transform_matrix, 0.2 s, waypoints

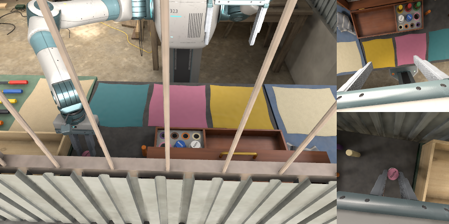R 742 -356 55, 20 0 -98, -1 -100 0, 34. L 509 118 375, 0 0 -100, 0 -100 0, 128. Base. Camera 1144 -45 784, -64 -3 -77, -3 100 -1
right matrix: 0.979 -0.009 0.204 0.742 -0.008 -1.000 -0.005 -0.356 0.204 0.003 -0.979 0.055; gripper: 0.034
left matrix: 1.000 0.001 -0.002 0.509 0.001 -1.000 0.001 0.118 -0.002 -0.001 -1.000 0.375; gripper: 0.128
base: 0.000 0.000 0.000

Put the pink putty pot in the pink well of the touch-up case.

right matrix: 0.979 -0.008 0.204 0.742 -0.008 -1.000 -0.003 -0.355 0.204 0.001 -0.979 0.067; gripper: 0.032
left matrix: 1.000 0.001 -0.001 0.509 0.001 -1.000 0.000 0.118 -0.001 0.000 -1.000 0.375
